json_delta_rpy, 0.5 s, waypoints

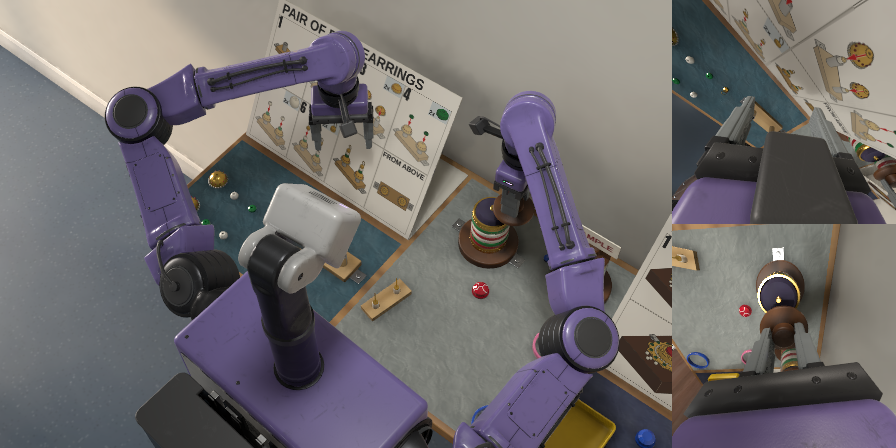R 554 -2 164, 0 0 -100, 98 18 0, 31. L 460 310 167, 0 0 -100, 68 -73 0, 80. Base. Camera -253 -454 1445, 37 42 -83, 68 -73 -7

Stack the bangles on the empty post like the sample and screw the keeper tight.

{"right": {"position": {"x": -7.1, "y": 36.2, "z": -7.8}, "grip": 0.21}, "left": {"position": {"x": 0.0, "y": -0.1, "z": 0.0}}, "base": {"forward": 0.1, "left": 0.0, "turn_left": 0.0}}
